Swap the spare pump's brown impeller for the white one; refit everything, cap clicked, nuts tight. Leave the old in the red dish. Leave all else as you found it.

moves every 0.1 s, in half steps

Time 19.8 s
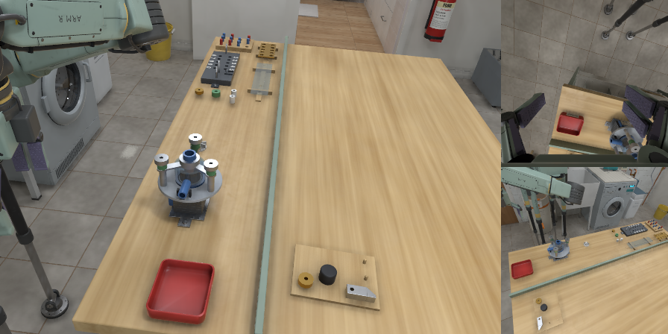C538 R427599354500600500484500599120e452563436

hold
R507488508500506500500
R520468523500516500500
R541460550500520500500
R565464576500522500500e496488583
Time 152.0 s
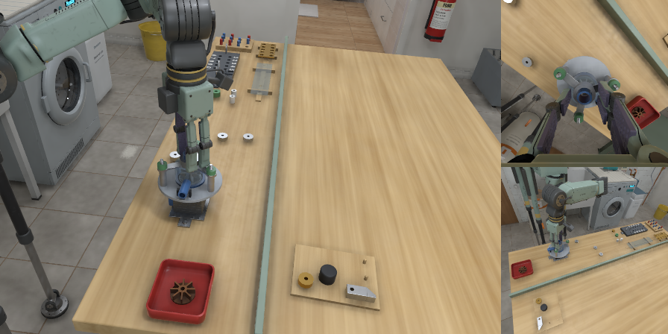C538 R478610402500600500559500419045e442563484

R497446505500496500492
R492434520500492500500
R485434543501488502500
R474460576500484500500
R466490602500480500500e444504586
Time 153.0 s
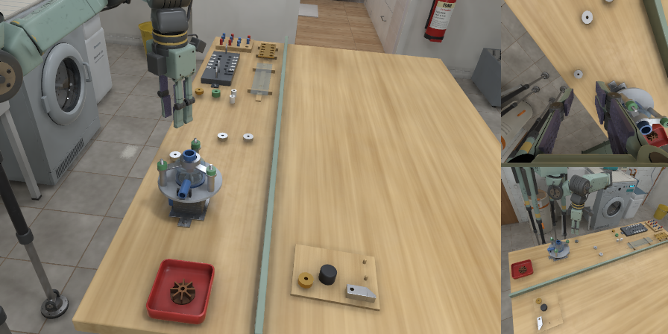C538 R466612436500600499579500439037e420566512

R492600521502484499500e487542525
R497578509502486499500
R499552503500490500500
R498524501
hold
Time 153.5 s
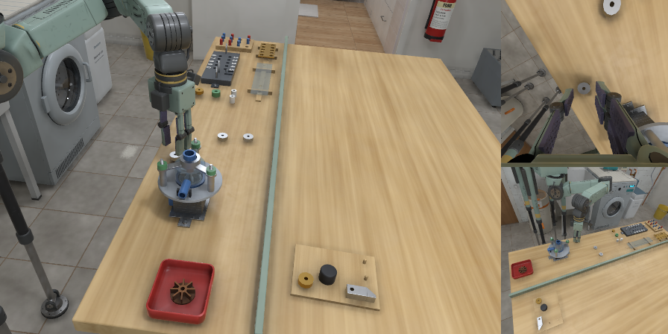C538 R465630439500600500585500447037e418573516

hold
hold
hold
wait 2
R500518500
R498536501
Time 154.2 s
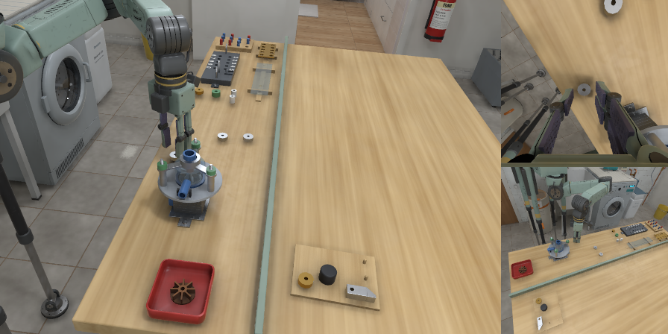C538 R465632439500600500585500447037e418574516

R498538501
R500526500500500500463
R500514500
hold
hold
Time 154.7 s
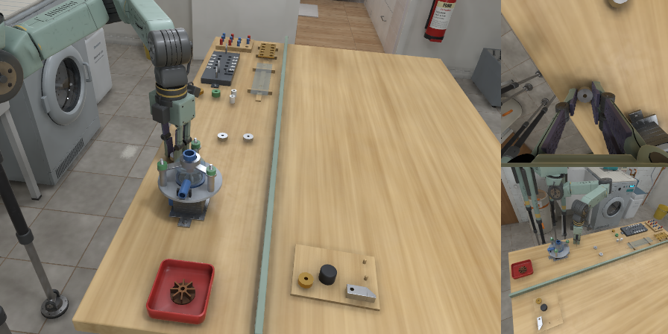C538 R465637439500600500585500447024e418576517

R500500500
hold
hold
R500472500500496500500
R499440498500492500500
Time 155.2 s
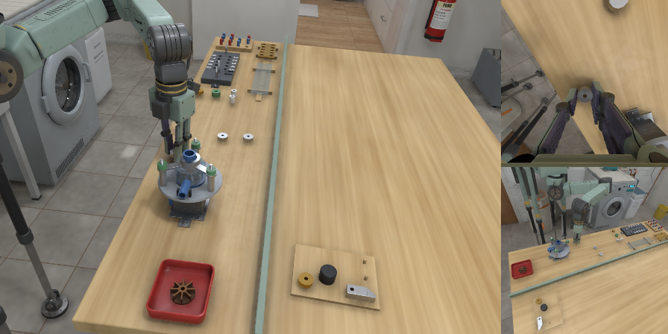C538 R465633439500600500586500449023e418575516

R499410490500488500500
R502388480500482500500e503444478
R503380463500480500500e513434462
R502388447501480502500e523432448
R502404422501478502500e542446434
